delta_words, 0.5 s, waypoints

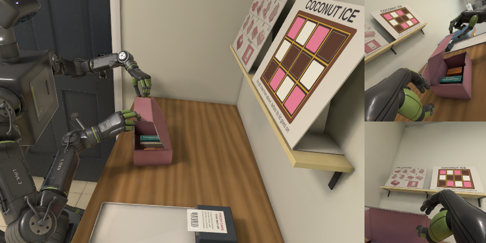R -135 499 806, 68 35 65, 53 -85 -10, 31, tips 15 23 124, 24 69 125, 6 70 125, -10 40 66, -22 39 60. L -146 539 1124, 24 91 -34, -67 41 62, 31, tips 15 -24 124, 24 -70 125, 6 -70 125, -10 -40 66, -21 -39 59. Base. Camera 706, 5 51 86, 100 -10 0

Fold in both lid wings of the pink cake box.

R right 33 down 10 near 53 tipaway 10 ccw 2 tipleft 9 close 1t500500500m501500500r500500500l500500500 L right 5 up 17 near 7 tipnear 29 ccw 20t500500500i500500500m500499499r500500500l499500499 B500500500
